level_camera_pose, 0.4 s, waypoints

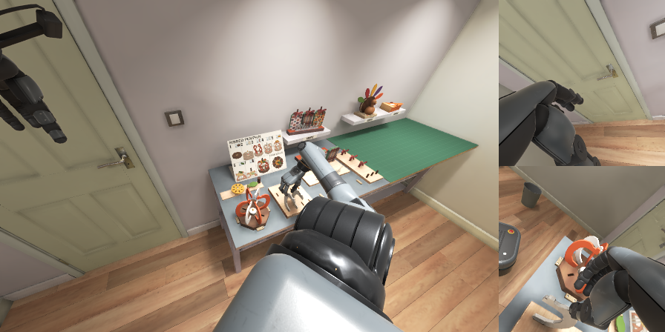R 199 638 547, -1 100 1, -93 -1 -36, 19, tips 17 29 123, 25 65 124, 6 65 124, -13 41 66. L -390 153 294, 0 100 0, 81 0 -59, 96, tips 17 13 122, 29 -106 123, 6 -107 125, -18 -107 121. Camera 814, 0 65 76, 100 0 0
R550660387499600501407499464019t500500500i500500500m500500500r500500500 L403538324500600500581500441096t500500500i500500500m500500500r500500500

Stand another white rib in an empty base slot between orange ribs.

R552660387500600501408501461020 L402538323500600500581500442096
